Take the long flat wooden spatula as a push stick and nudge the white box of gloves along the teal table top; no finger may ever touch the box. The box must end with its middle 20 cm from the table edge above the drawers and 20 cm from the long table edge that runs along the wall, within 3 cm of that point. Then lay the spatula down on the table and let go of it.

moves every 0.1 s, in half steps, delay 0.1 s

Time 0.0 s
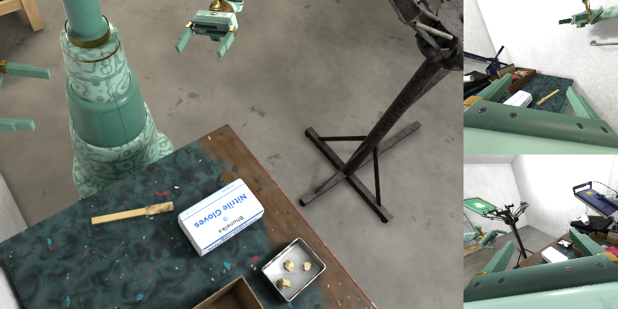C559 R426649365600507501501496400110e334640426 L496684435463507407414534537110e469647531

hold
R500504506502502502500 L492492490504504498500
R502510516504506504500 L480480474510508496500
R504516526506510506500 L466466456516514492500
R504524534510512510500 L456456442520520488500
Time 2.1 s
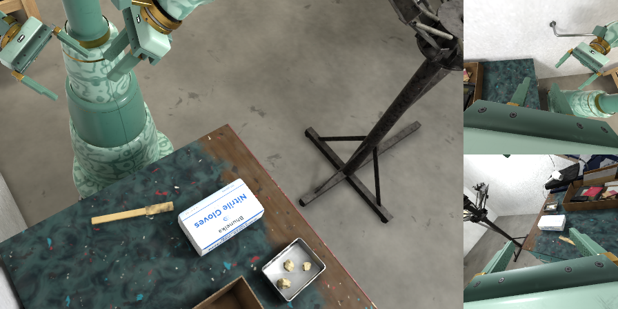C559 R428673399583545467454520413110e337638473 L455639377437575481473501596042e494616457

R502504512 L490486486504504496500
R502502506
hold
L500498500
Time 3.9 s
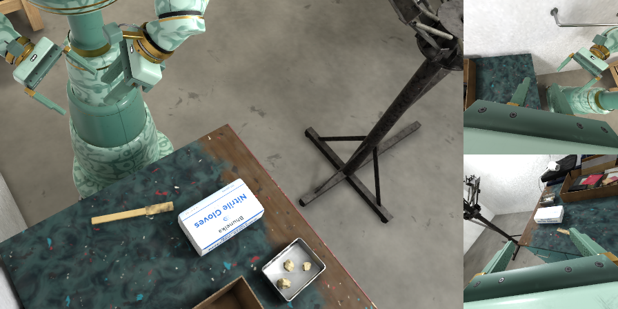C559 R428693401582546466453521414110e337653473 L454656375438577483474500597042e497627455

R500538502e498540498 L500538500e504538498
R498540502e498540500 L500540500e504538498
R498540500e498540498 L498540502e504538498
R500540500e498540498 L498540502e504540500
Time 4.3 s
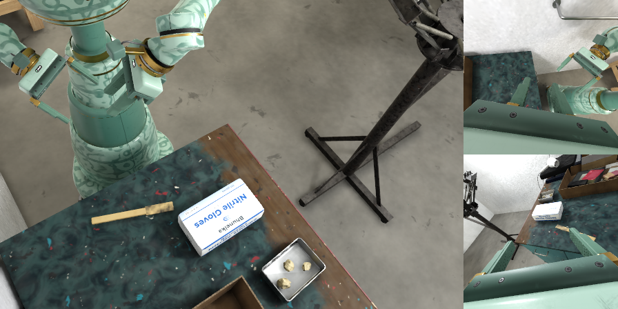C559 R428700401582546466453521414110e336662473 L454664375438577483474500597042e498636455

R500540500e500540498 L500540500e504538498
R500540500e498540498 L502542500e504538498
R500540500e498540498 L502540500e506538498
R500538500e498540500 L500538500e506538498
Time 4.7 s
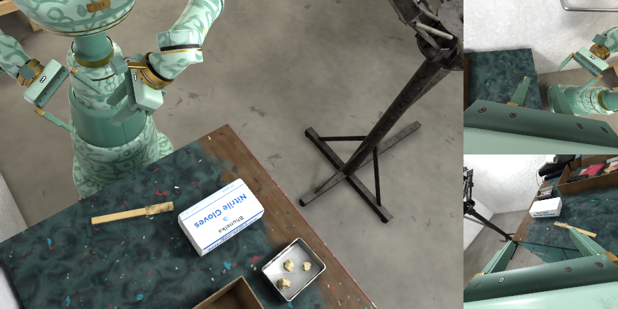C559 R428710401582546466453521414110e336670472 L454674374438577483474500597042e499644454

R500540500e498540498 L500540502e506540498
R500542502e498538498 L500540502e506540498
R500540502e498538498 L500540500e504540498
R500540500e498538500 L500540500e504540498
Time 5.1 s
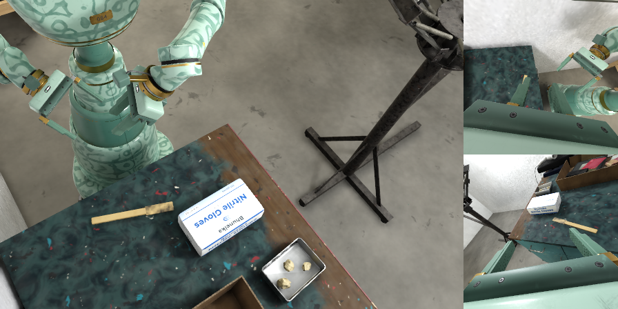C559 R428719401582546466453521414110e335679472 L454683374438577483474500597042e500653454

R500540500e500538498 L498540502e506540498
R500540500e500538498 L498538502502500502500e506538498
R500538502e498538498 L500538500e506538496
R498538502e498538500 L502538500500500500500e508540498
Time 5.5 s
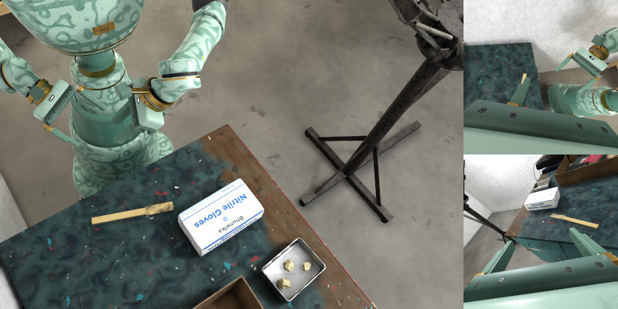C559 R428727401582546466453521414110e335687471 L454691375437576484474499597042e501661454

R498540500e500538500 L500540500e508542498
R500542500e500538498 L500542500e508542498
R500542500e498538496 L500542500e508542498
R500540500502500502500e498538498 L500540502e508542498
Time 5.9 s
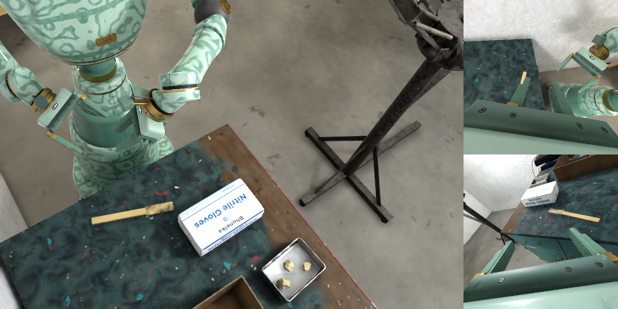C559 R428736401582546466453521414110e335695471 L454700374438576484474500597042e503671453

R500540502e500536498 L500540502e508542498
R500538502500500500500e498536498 L500540500e508540496
R500540500e498536498 L500540500e510540496
R500538500e500536498 L500538500e510540496
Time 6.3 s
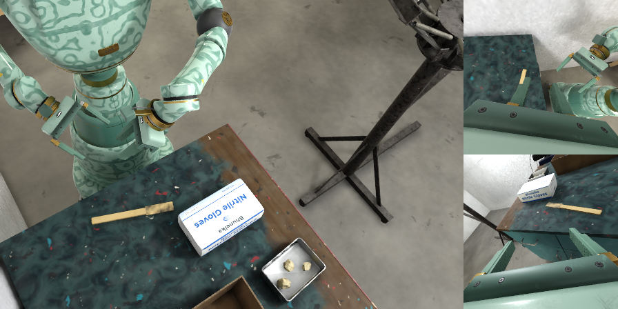C559 R428745401582546467453521414110e335703471 L454709375438576484474500597042e505680453

R500540500e498536498 L500538500e510540496
R500540500e498536498 L500540502e512542496
R500542500e498536496 L500542502e512544496
R500540502e498534498 L500540500e512542496
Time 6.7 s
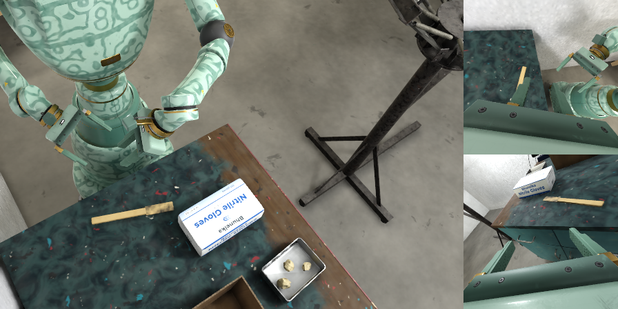C559 R428754401582546467453521414110e335711470 L454718375438576484474500597042e508689452

R500540502e498534498 L500540500e512540494
R500542500e498534496 L500540502e512540496
R500540500e498534496 L500538502e512540496
R500538500e498532496 L500540500e514538494
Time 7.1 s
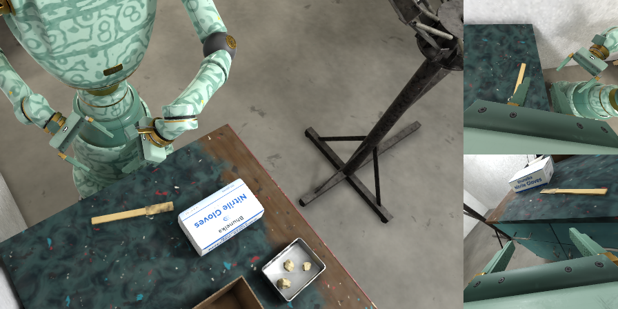C559 R428763401582546467453521414110e334718469 L454726375438576483474500597042e510698451

R500538500e498532496 L498538500e514538494
R500536500e498532498 L498536502e516536494
R500532500e500530500 L500532502e518534492
R500526500e500530500 L500526502e518532492
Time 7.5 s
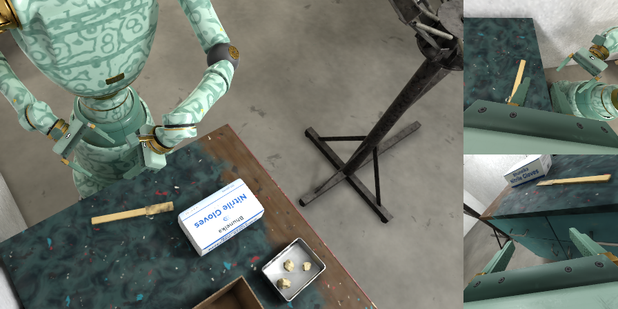C559 R428770401582546467453521414110e334725469 L454735375438576483474500597042e514705450

R500520500e500522500 L500518500e514522492
R500514500e498512500 L500514500e510508496
Re498504498 Le508498498
hold
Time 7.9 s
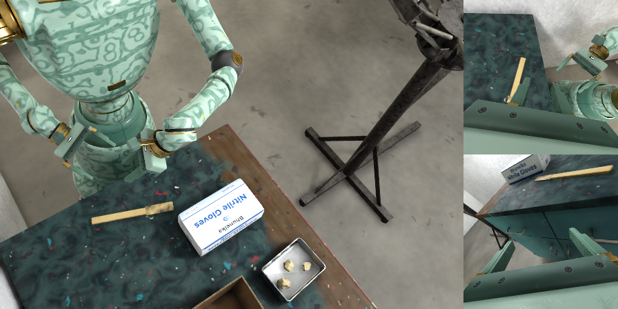C559 R428773401582546467453521414110e334728468 L454737374438576483474500597042e516708449

hold
hold
R500506502 L498508502e508496498
R500520502e502514500 L498522502e520494494
R500534500e502524498 L500534500e528500490
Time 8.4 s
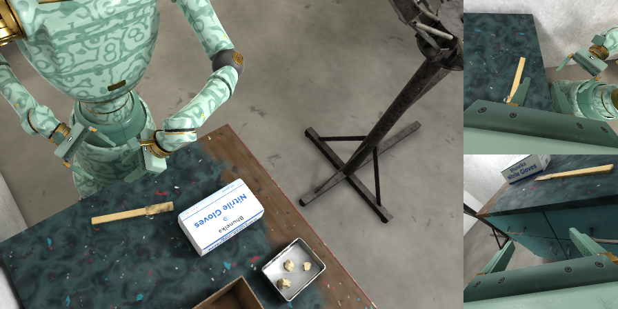C559 R428775401582546467453521414110e334730468 L454740375438576483474500597042e519707449

R500538498e500528496 L500538500e528506488
R500528500e498522498 L502528502e524502488
Re498510500 L500508502500502500500e516490492
L500498502e506488496
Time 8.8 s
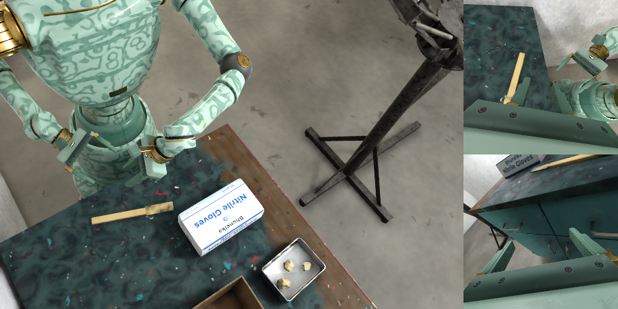C559 R428781401582546467453521414110e334734468 L454745374438576483474500597042e524707446

Le502494500
hold
hold
L498502480
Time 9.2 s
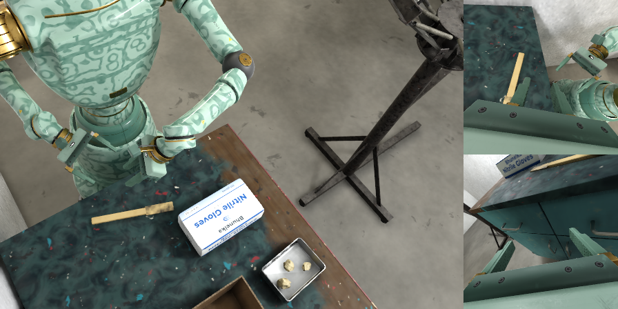C559 R428781401582546467453521414110e334734468 L454745375438576484475500597042e524706446

L498506460
L496516444
L496528436
L496544442
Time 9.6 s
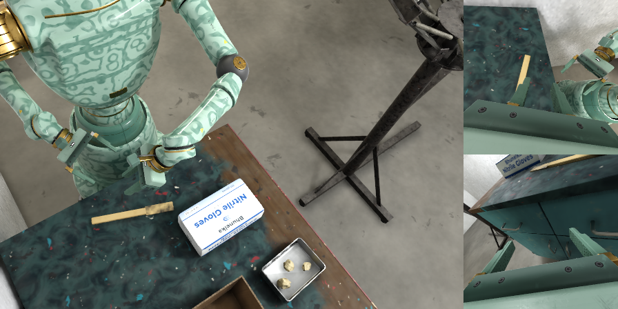C559 R428781401582546467453521414110e334734468 L454747365437576484475500597042e515706439

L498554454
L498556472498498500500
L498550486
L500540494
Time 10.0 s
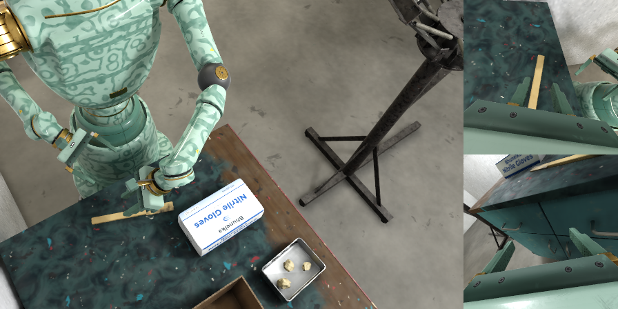C559 R428781401582546467453521414110e334734468 L453760357437576484475500597042e505711436

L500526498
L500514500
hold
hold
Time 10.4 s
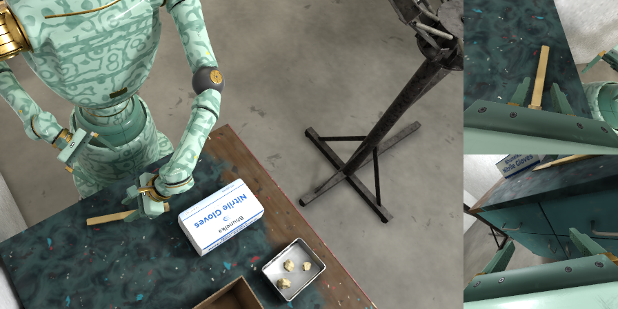C559 R428781401582546467453521414110e334734468 L453764356437576483474500597042e503712436

hold
L498498500500500500520
L488494496
L474490492
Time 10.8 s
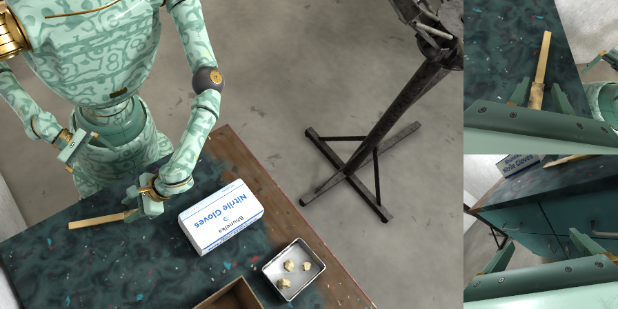C559 R428781401582546467453521414110e334734468 L453763356437576483474500597062e503712435

L466492492
L466494492
L474500494
L484506496500498502500
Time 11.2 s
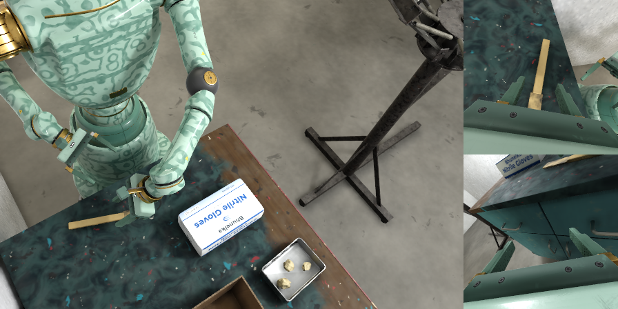C559 R428781401582546467453521414110e334734468 L446762354437576483475500597062e498711433

L494506498
L498500500500500500500
hold
L500500500
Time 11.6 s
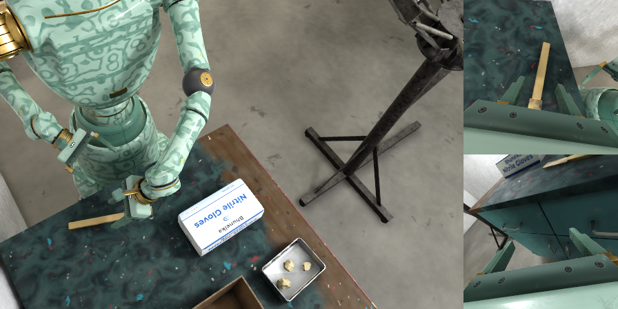C559 R428781401582546467453521414110e334734468 L445763354437576483474500597062e497711433

hold
hold
hold
L500504502
L500508502
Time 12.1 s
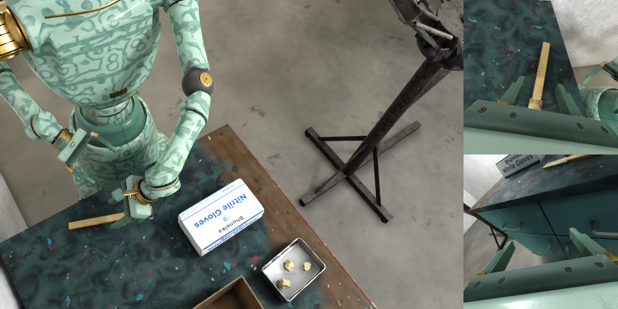C559 R428781401582546467453521414110e334734468 L445763354437576483474500597062e496711433

L502510502
L502508500
L502508500
L500510502
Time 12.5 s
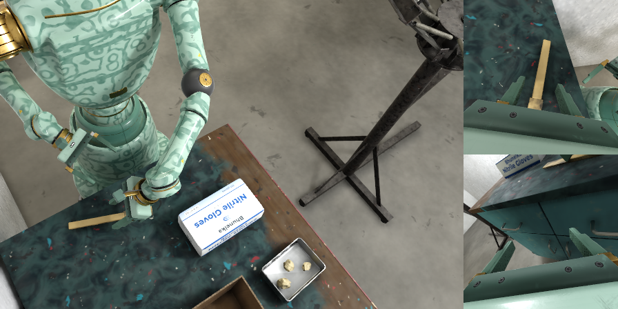C559 R428781401582546467453521414110e334734468 L445765354437576483474500597062e496712433

L500510502
L500508500
L500508500
L500508500
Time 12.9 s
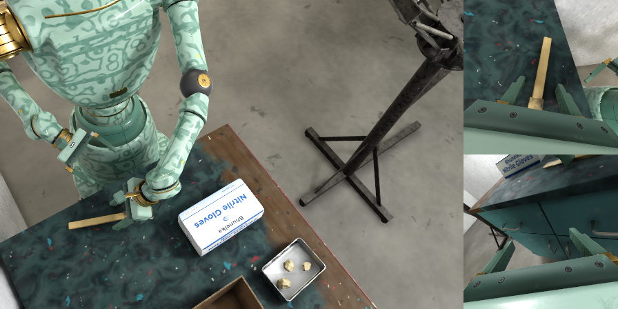C559 R428781401582546467453521414110e334734468 L445767354437576483474500597062e495713433

L500508500
L500500500
hold
hold
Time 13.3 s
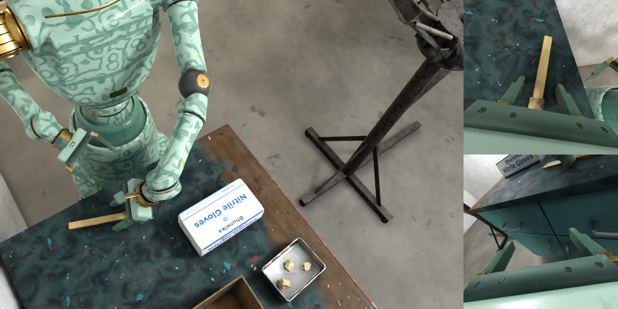C559 R428781401582546467453521414110e334734468 L445768354437576483474500597062e494713433

L500498502
hold
hold
L500500500500500500477
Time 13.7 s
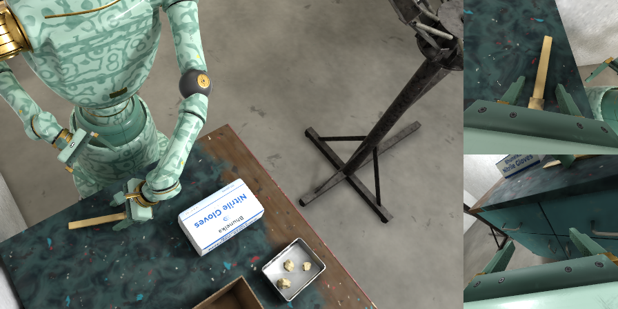C559 R428781401582546467453521414110e334734468 L445768354437576483474500597062e495713433

hold
L500498502
hold
L500498500500500500461
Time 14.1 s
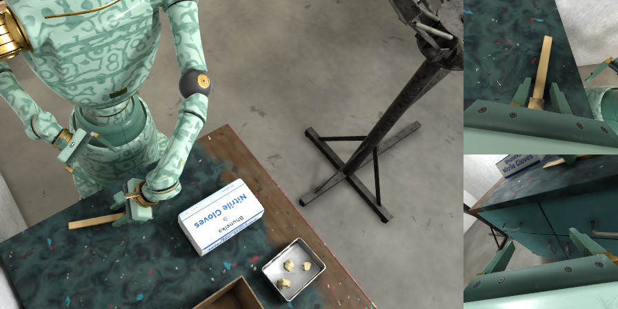C559 R428781401582546467453521414110e334734468 L445768354437576483474500597039e495713433

hold
hold
hold
hold
L500490502
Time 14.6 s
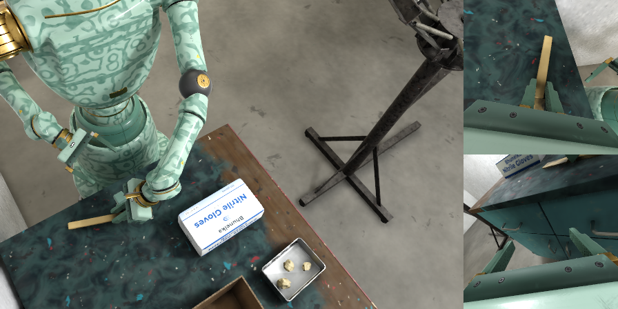C559 R428781401582546467453521414110e334734468 L445768354437576483474500597019e495713433

L500480502
L500468502
L500460500
L500470500
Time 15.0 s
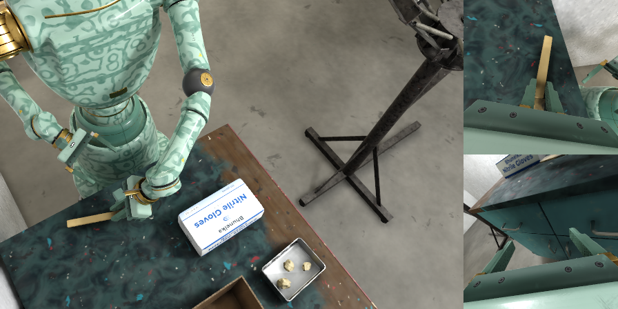C559 R428781401582546467453521414110e334734468 L445762354437576483474500597019e498711433

hold
hold
hold
L512476504496496498500
L528452508492492496500
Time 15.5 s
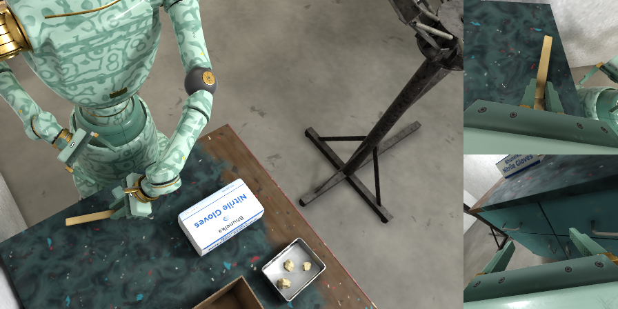C559 R428781401582546467453521414110e334734468 L445760354437576483474500596019e501710434

L554444518492492496500
L576448526492492496500
L590456530492492496500
L596466532494494496500
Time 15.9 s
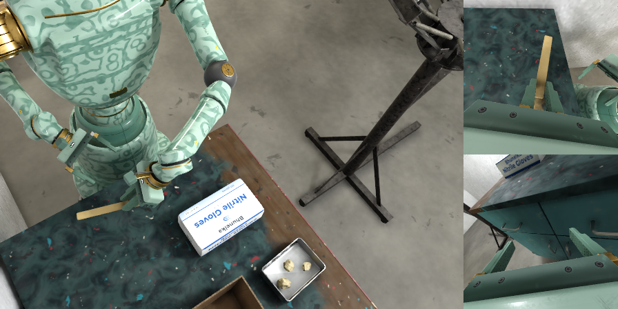C559 R428781401582546467453521414110e334734468 L458748358442577473467508594019e518707442

L598472532494496496500
L600478532494496496500
L602482534496494496500
L602484534496494498500
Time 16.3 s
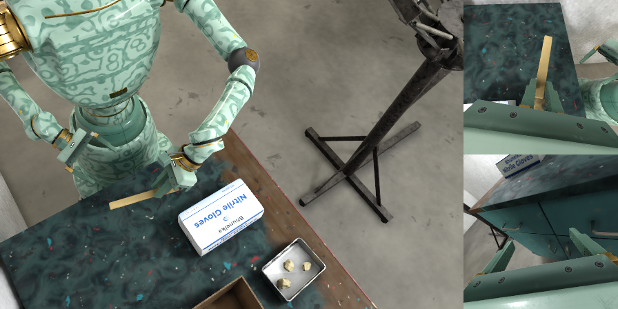C559 R428781401582546467453521414110e334734468 L480743366446577467464514592019e532704455

L600488532494496498500
L600492532494496496500
L602494532496496496500
L600494532496496498500
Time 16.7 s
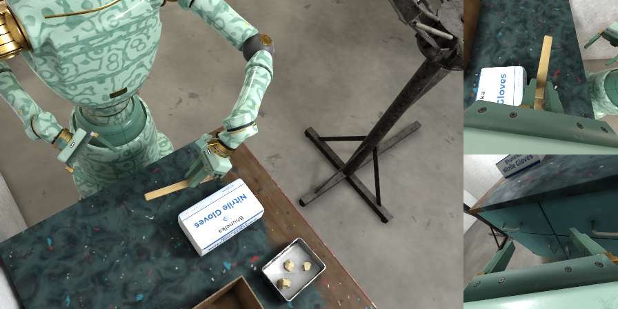C559 R428781401582546467453521414110e334734468 L502740373449577462461518590019e541703467

L600496532496494498500
L602500532496494496500
L602502532494494496500
L602504530494494496500
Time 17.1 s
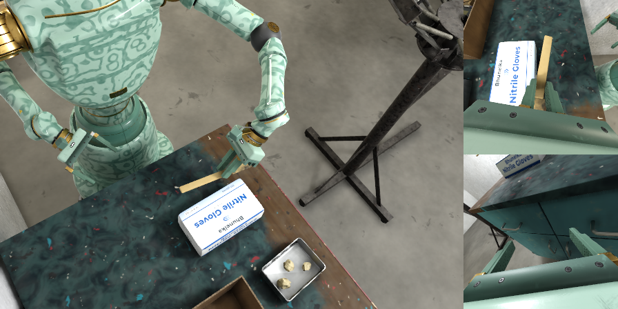C559 R428781401582546467453521414110e334734468 L524740381452577457457522588019e545702478

L602506530496494496500
L602508528494496496500
L602512528494494496500
L602516528494494496500
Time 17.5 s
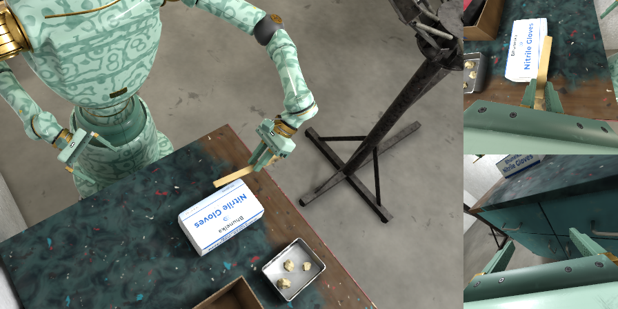C559 R428781401582546467453521414110e334734468 L549741389456576451454528584019e547702483

L602522526494492494500
L598530522492492494500
L592544514490490494500
L580556504490488492500
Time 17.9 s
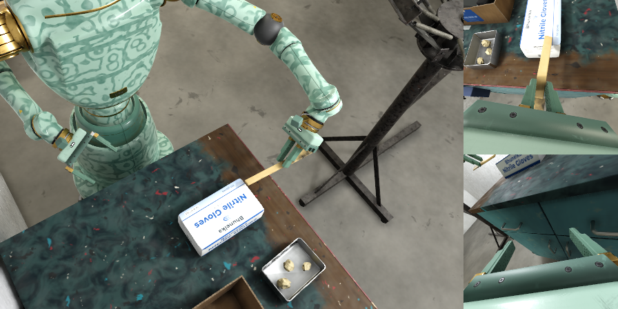C559 R428781401582546467453521414110e334734468 L568747394460574446451533581019e546703481

L546562492490488492500
L508560482492490492500
L488546478494494494500
L484528482496496498500
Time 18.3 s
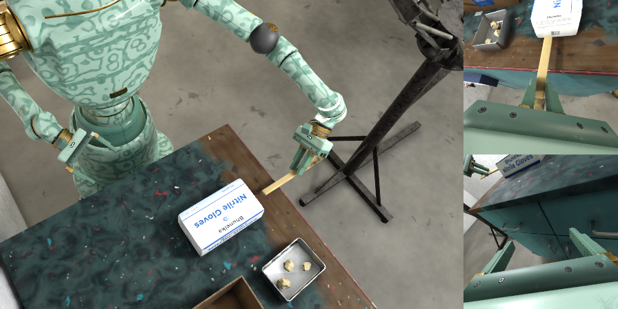C559 R428781401582546467453521414110e334734468 L575760392468572438447541575019e543709478

L488512490
L494502498
hold
hold
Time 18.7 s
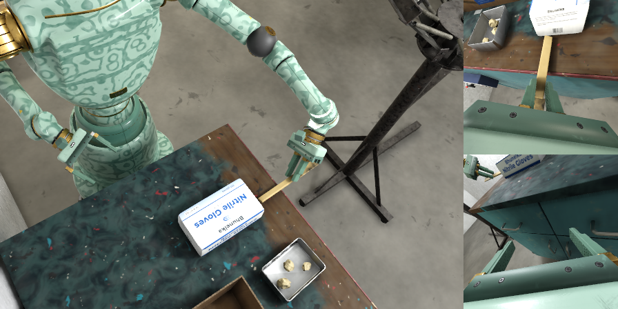C559 R428781401582546467453521414110e334734468 L574762390470572437447542574019e542710478

L490498496
L478498490
L470498488
L466498486498500500500
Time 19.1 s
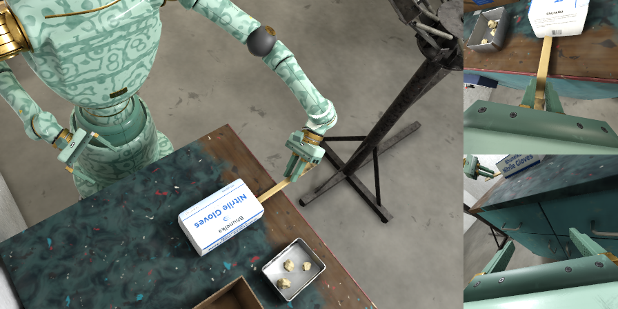C559 R428781401582546467453521414110e334734468 L570762389470572437447542574019e543711480

L460498482e504500512
L452498478
L448496476500502500500
L448498478
